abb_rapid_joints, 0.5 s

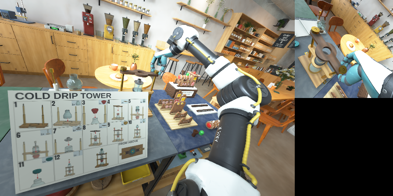R joints 33 114 79 110 -74 -1, 433 -635 1067, 0 0 -100, 98 -18 0, 31, tips 15 24 124, 24 70 125, 6 70 125, -10 40 66, -21 40 59. Torso joints 138. Base. Head -57 23. Camera 178 -84 1239, 37 -77 -51, -81 -54 23
MoveAbsJ [33.0,113.7,79.0,110.1,-74.5,-0.7], vmax, fine, tool0;
g_MoveTo 31.0;
Set_thumb [14.5,23.7,124.3];
Set_index [24.1,69.7,125.0];
Set_middle [6.1,69.5,124.8];
Set_ring [-10.0,40.0,65.9];
Set_little [-21.0,39.6,58.8];
Set_torso [137.9];
Set_base [0.0,0.0,0.0];
Set_head [-57.3,22.8];

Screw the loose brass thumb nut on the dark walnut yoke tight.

MoveAbsJ [23.0,119.8,66.5,131.4,-74.3,-27.1], vmax, fine, tool0;
g_MoveTo 22.4;
Set_thumb [14.5,28.7,124.3];
Set_index [23.2,66.9,125.1];
Set_middle [7.1,66.9,124.9];
Set_ring [-10.0,40.0,65.0];
Set_little [-21.2,38.6,59.7];
Set_head [-57.2,22.8];
